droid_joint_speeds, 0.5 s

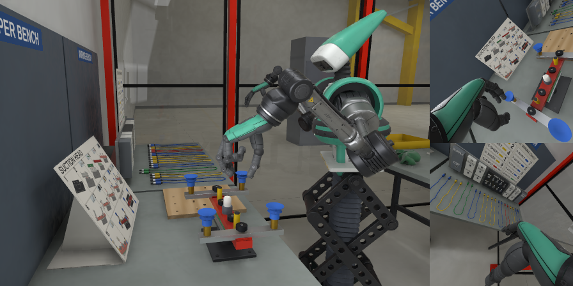R joints 18 55 38 114 64 -111 0, 377 -481 304, 0 0 -100, 100 0 0, 96, tips 15 -12 123, 21 106 124, 4 106 125, -13 107 122, -28 104 102. L joints -4 67 55 79 77 -95 -34, 348 658 255, 2 0 -100, -99 11 -2, 29, tips 15 -25 124, 24 -69 125, 7 -69 125, -10 -41 65, -21 -39 59. Torso joints 309. Base. Camera 279 1348 463, 18 -96 -20, -98 -18 1

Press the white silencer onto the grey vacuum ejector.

done
